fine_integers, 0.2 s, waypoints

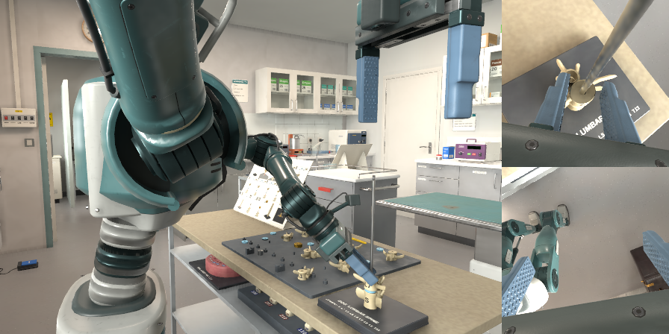R 257 -384 1255, 0 0 -100, 0 -100 0, 110. L 445 -89 940, 60 -38 -71, -53 -85 0, 32. Base. Camera -1 -672 1233, 31 95 -10, 95 -31 -1
25735,-38396,125526,31416,3,6,11000,44529,-8909,94021,26166,-7542,10806,3173,0,0,0

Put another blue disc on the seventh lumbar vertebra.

25755,-38394,125549,31414,2,3,11000,44172,-8546,94422,26173,-7535,10789,3973,6,-2,-1
